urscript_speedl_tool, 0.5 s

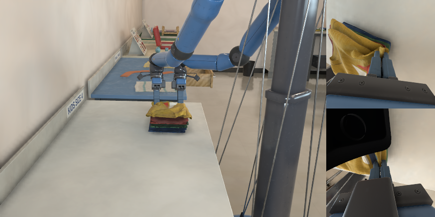R 99 524 1678, 2 92 -38, -5 38 92, 7. L -25 521 1674, 2 93 -38, -5 38 92, 8. Base. Camera 605, 1 31 95, 100 -2 0

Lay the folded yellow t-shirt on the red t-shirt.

speedl(in_tool([0.000, 0.005, 0.004, 0.11, 0.00, 0.01]), a=5) # right
rq_move(235) # right
speedl(in_tool([-0.001, 0.005, 0.006, 0.10, 0.01, 0.01]), a=5) # left
rq_move(240) # left
set_base([0.000, 0.000, 0.000])
